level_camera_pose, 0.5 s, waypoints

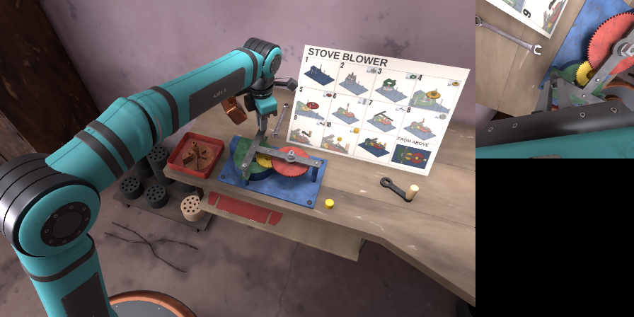R 22 670 672, 0 100 0, 34 0 -94, 12. Camera 1583, -6 77 63, 100 7 0
R506668418500600500534500406012

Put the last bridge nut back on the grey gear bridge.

R506668418500600500534500406000
